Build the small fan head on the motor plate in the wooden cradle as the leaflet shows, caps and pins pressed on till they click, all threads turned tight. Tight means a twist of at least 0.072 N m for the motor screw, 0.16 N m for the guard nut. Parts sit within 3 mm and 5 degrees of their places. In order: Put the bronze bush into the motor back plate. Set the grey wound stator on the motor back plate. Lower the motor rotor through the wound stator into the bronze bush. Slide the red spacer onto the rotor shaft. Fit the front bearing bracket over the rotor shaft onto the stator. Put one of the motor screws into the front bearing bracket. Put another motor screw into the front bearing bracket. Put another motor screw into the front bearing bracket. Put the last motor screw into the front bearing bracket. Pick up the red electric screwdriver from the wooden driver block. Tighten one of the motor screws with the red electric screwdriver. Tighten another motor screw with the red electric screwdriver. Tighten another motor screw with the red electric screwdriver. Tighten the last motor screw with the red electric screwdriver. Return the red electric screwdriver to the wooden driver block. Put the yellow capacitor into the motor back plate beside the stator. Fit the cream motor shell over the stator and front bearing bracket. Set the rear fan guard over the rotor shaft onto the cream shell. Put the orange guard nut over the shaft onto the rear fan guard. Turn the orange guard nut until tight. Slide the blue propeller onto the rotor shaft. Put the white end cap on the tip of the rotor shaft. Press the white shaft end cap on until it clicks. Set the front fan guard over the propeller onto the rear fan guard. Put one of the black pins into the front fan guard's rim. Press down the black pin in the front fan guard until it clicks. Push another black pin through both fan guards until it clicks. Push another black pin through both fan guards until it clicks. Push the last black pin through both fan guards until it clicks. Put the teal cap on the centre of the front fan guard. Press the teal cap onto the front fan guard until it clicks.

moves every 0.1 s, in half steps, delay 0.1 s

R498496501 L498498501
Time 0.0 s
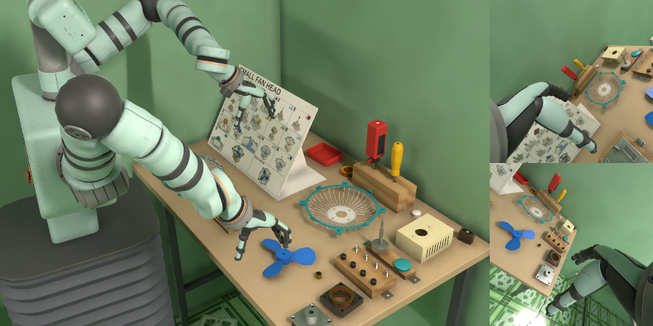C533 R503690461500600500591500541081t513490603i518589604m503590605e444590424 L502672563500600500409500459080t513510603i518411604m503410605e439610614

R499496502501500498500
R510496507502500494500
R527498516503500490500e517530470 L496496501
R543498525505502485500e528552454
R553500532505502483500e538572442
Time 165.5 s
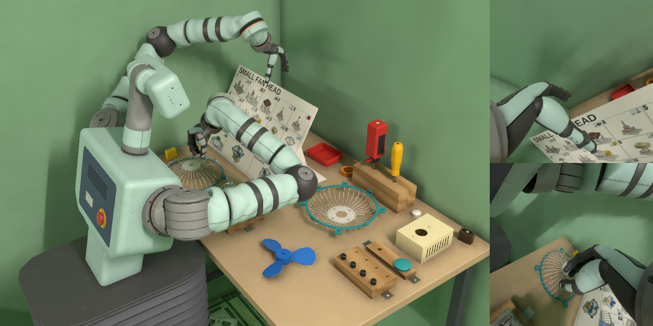C533 R460714593497600503433496574014t513526605i520552605m505553606e528703533 L519677643500600500439500421080t513510603i518411604m503410605e434647644

hold
hold
hold
hold
hold
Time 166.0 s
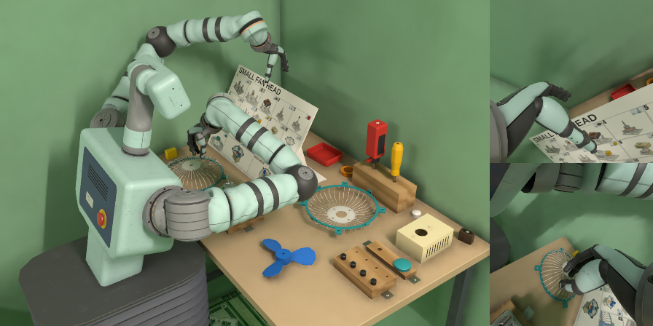C533 R460714594497600503433496574014t513526605i520552605m505553606e527703534 L519677643500600500439500421080t513510603i518411604m503410605e433647644

hold
R517486499500508500500t500499500i500501500m500501500
R542472500500516500500t500493500i500507500m500507500
R568458501500526500500t500488500i500512500m500512500
R589446501498536499500t500483500i500516500m500516500
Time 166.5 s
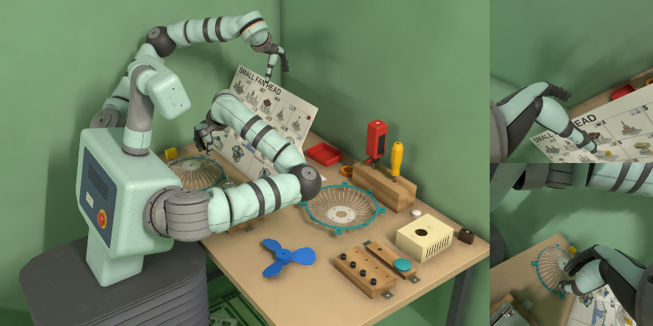C533 R469709594497600503442496582025t513521605i520558605m505559606e531698528 L519677643500600500439500421080t513510603i518411604m503410605e433647644

R599438502498540499500t500482500i500517500m500517500e523456450
R601436503500540500500e518460453
R601438503501540498500e512456458
R601440503499540498500e509456463
R603438503498542499500i500501500e505458470
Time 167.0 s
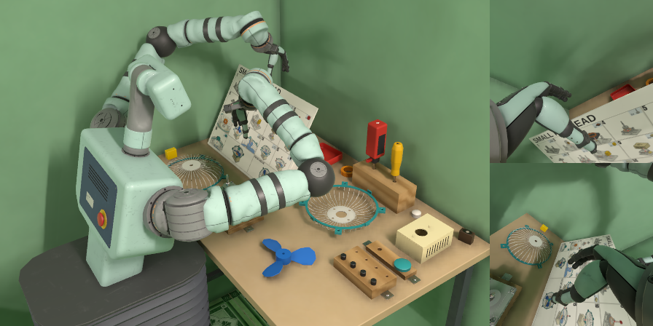C533 R495694595498600503473497596059t513504605i520575605m505575606e535688518 L519677643500600500439500421080t513510603i518411604m503410605e433647644

R605442504498542499500
R609450505499544498500
R612462504499546498500
R614474502501546498500
R618484503501544498500
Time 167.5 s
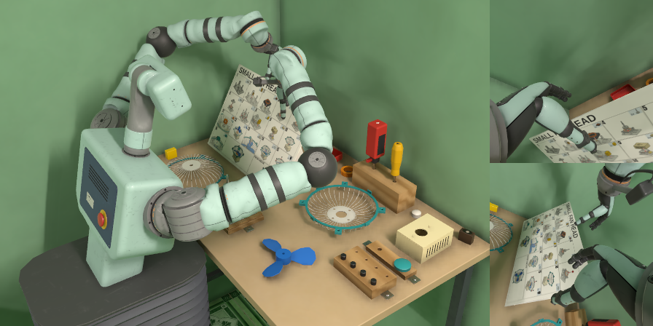C533 R528681597498600502519499598060t513503605i520575605m505575606e535675511 L519677643500600500439500421080t513510603i518411604m503410605e433647644

R619492506499546498500
R617498505499548496500
R617506505499548496500
R615512505499548498500
R613522506499546498500
